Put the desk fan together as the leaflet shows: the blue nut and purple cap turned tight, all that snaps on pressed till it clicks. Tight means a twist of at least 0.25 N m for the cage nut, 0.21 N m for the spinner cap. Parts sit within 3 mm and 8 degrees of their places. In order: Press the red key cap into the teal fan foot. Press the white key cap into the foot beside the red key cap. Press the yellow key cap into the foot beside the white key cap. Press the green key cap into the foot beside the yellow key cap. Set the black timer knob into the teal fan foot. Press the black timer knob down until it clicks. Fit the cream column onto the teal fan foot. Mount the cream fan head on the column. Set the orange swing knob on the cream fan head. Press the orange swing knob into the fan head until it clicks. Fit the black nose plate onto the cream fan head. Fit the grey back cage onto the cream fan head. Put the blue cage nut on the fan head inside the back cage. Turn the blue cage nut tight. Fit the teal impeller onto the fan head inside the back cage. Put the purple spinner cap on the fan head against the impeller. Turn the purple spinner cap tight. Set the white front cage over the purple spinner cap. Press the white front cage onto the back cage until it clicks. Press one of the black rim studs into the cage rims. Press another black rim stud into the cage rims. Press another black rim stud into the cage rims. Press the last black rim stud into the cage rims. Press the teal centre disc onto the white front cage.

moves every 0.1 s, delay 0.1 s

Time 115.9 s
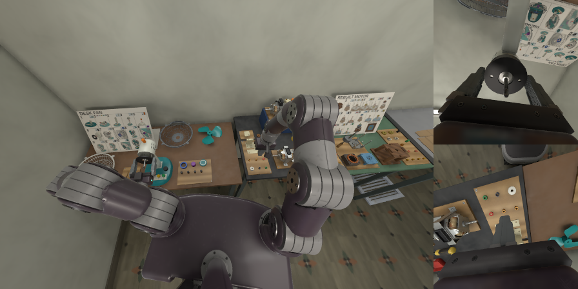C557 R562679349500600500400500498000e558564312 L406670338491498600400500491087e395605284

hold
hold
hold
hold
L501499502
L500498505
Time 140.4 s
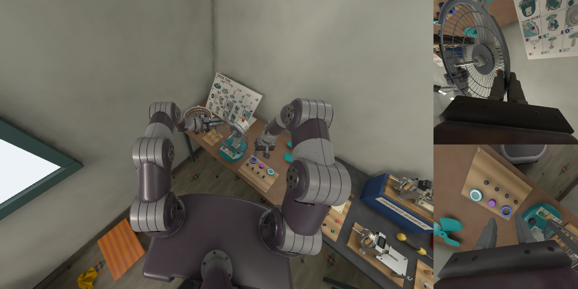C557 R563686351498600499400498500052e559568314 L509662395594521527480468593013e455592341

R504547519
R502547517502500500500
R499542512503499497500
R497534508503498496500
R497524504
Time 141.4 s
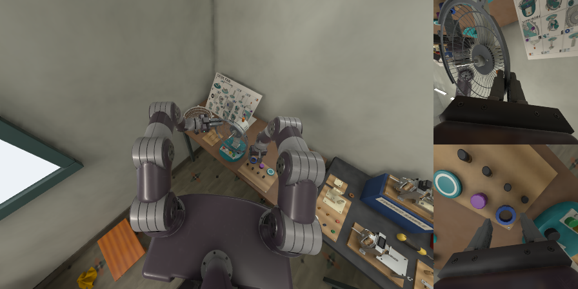C557 R564715361500600500400500499060e559598326 L509662395594521527480468593013e455592340

hold
R500505497
R499511496
R499513496
R500510498
R500505499
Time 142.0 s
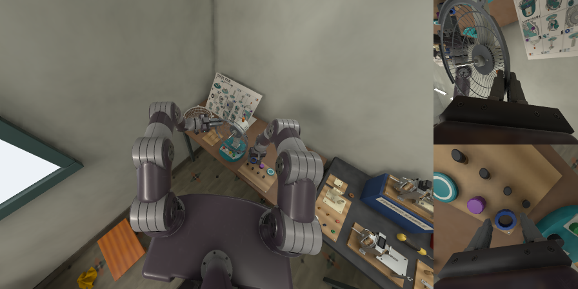C557 R563720359500600500400500499060e559601327 L509662395594521527480468593013e455592340

hold
hold
hold
R500499499500500499460
R500499499500500499460
R500499499500501500460
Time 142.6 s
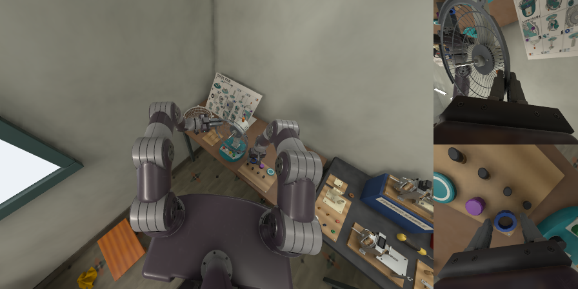C557 R563721360500600500400500498052e559602327 L509662395594521527480468593013e455592340

R501500499500500501490
R501493499500500500490
R501481499501500500490
R503471496506501499500
R508467489514502498500
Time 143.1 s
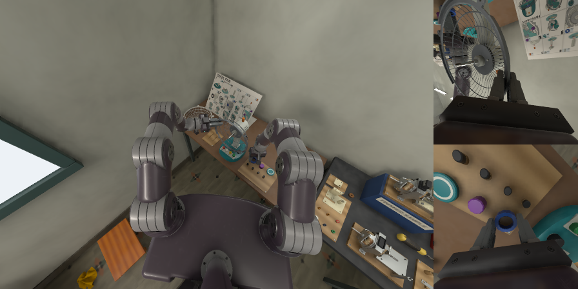C557 R563718359500600501400500499046e559599326 L509662395594521527481468593013e455592340

R509468483520503497500
R508471482524502496500
R502476483526500496500
R496480485526497495500
R487483488526495495500e492503493 Le500502500
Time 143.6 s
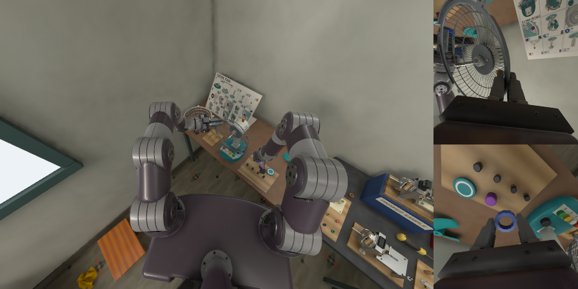C557 R566703353506593536400505503046e560582315 L509662395594521527480468593013e455592340

R481486490526494495500
R475490491525492494500
R469493491522490491500
R465494492517489486500
R462497493510490480500
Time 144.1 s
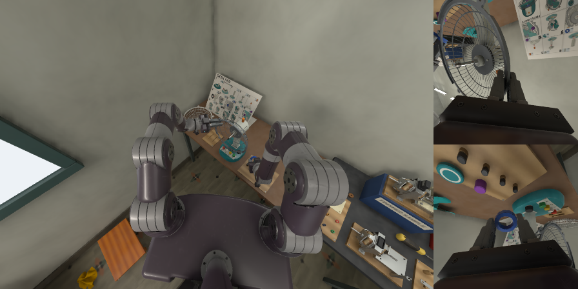C557 R556697348508568572402517495046e551589312 L509662395594521527480468593013e455593340

R460498495505491475500
R457497496503492474500
R454493499503494474500
R452487502504497474500
R454481505505501475500
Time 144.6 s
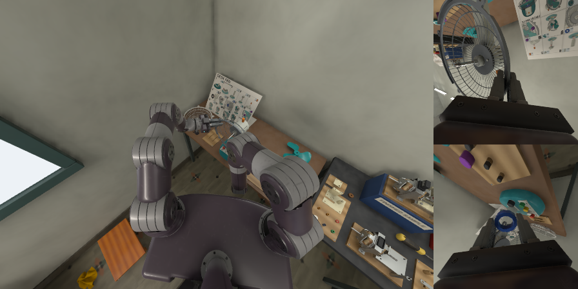C557 R535695346521553582419557484046e518596305 L509662395594521527480468593013e455593340

R462475510507506476500
R472472516509510477500
R481471520510512478500
R487472523509513478500
R492473526509513478500
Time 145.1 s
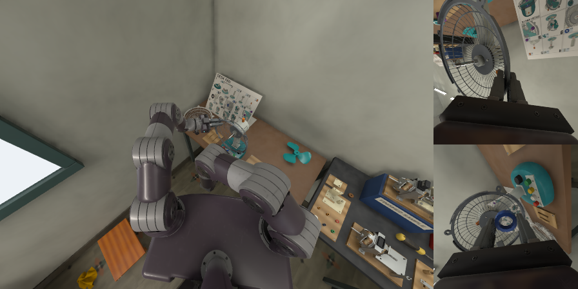C557 R517682354549528583450587500046e497599297 L509662395594521527480468593013e455593341

R499477528508512481500
R507482530506509485500
R514489530504505490500
R520494527
R521498522
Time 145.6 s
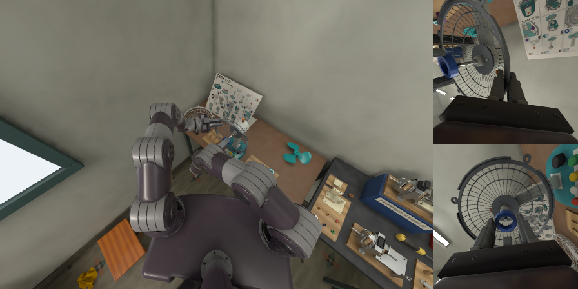C557 R517672369568501573480597517046e498610305 L509662395594521527480468593013e455593340

R518499515
R511499509
R505499503
R502499500
hold
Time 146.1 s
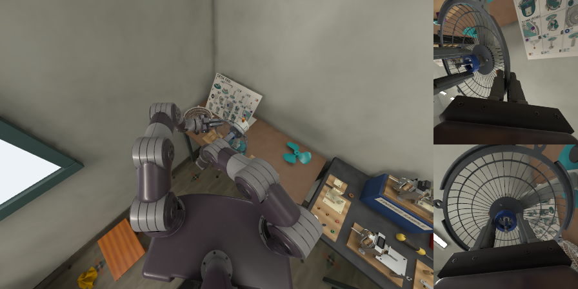C557 R523672376568500573481597517046e502610310 L509662395594521527480468593013e455593340

hold
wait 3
R504500502
R506500505
R507500506
R506499504
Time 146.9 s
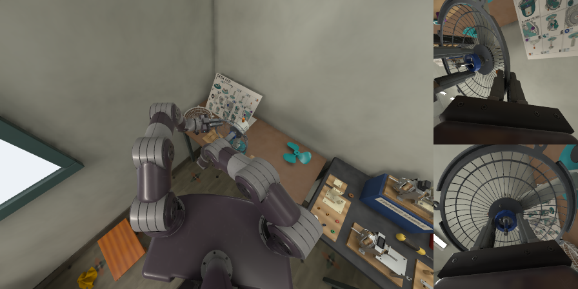C557 R525672378568500574481597517046e504610311 L509662395594521527480468593013e455593340

hold
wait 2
R501499499
hold
R502499501
R504499502
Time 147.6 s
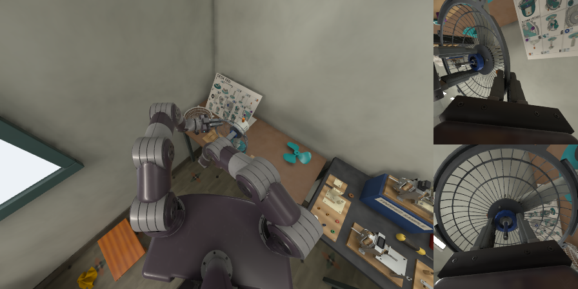C557 R526672379568500574481597517046e505610312 L509662395594521527480468593013e455593340

R504499502
R503499501
hold
hold
hold
L501499499500500500517
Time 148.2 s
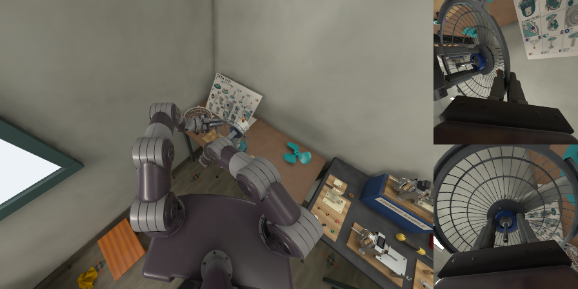C557 R527672380568500574481597517046e505611313 L509662395594521527480468593013e455593340

hold
hold
hold
L496498497
L486495494
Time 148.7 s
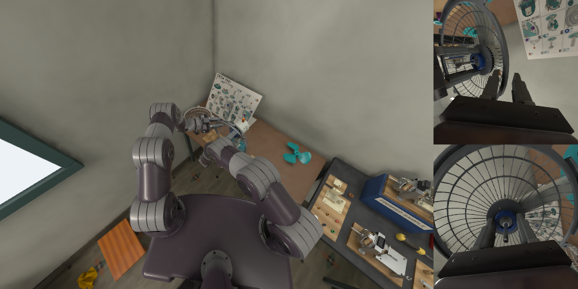C557 R527672380568500574481597517046e505611313 L509662395594521527480468593030e455593340

L476493492
L470491491
L465488493
L459482498500499500500
L459480502
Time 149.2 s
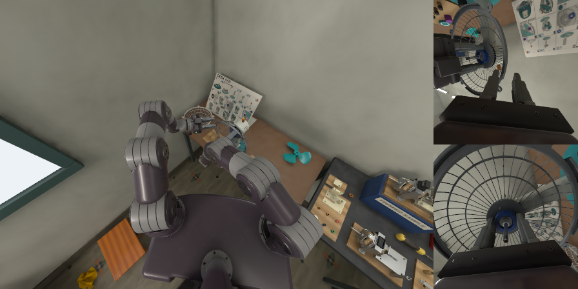C557 R527672380568500574481597517046e505611313 L496659392594521528480468593030e447589338

L464480504
L473484504500501500500
L483488503
L491493502
L498496500501501501500
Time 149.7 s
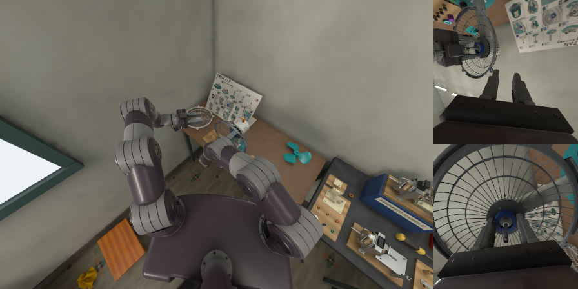C557 R527672380568500574481597517046e506611313 L479650394594521528479468593030e437585336

hold
L501499499500500500500
hold
R502499500505500505500
R502499500513500513500
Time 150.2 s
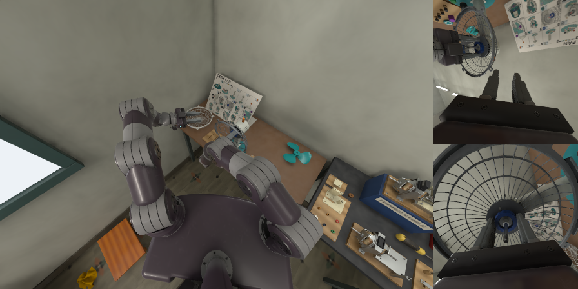C557 R527672380568500574481597517046e506611313 L478650394594521527480468593030e436585336

R502499500522500524500
R502500500530500533500
R501500500536500538500
R501500500538500540500
R502499500538500541500
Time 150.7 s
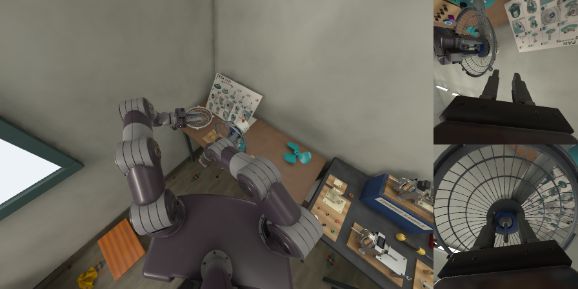C557 R527672380568500573444565552046e506612312 L478650394594521527480468593030e436585336

R502499500537500541500
R501499500537500541500
R501499500538500541500
R501499500538500541500
R501499500537499541500
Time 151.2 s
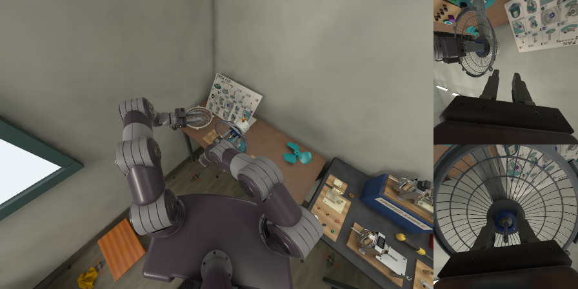C557 R527672381568500573430471565046e508613310 L478650394594521527480468593030e436585335

R502499500537499540500
R502498500537500540500
R502498500537500541500
R502498500538500541500
R502498500538500540500
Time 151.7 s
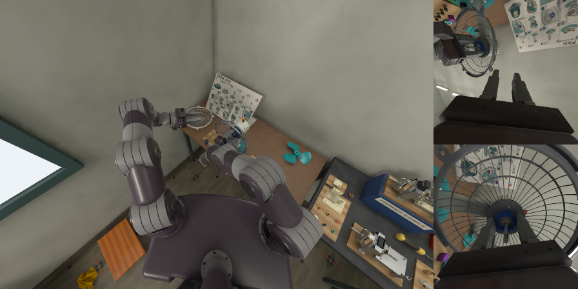C557 R527672381568501573479404520046e510614308 L478650394594521527480468593030e436585335

R502498500537500540500
R502498500537500540500
R502498499538500541500
R502499499538500541500
R502498499537501541500
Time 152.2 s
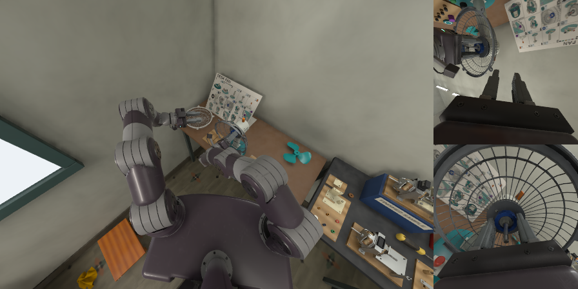C557 R527672381568501574547423457046e512617305 L478650394594521527480468593030e436585336

R502499499533501536500
R502499499527500529500e506508495
R502499499518500519500
R502499500509500509500
hold
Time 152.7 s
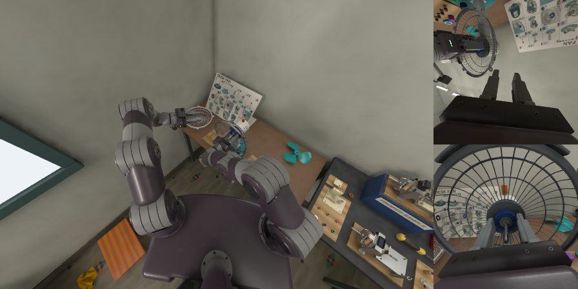C557 R527671381568501574573490433046e515619302 L478650394594521527480468593030e436585335

hold
R502499500500500500511
hold
hold
hold
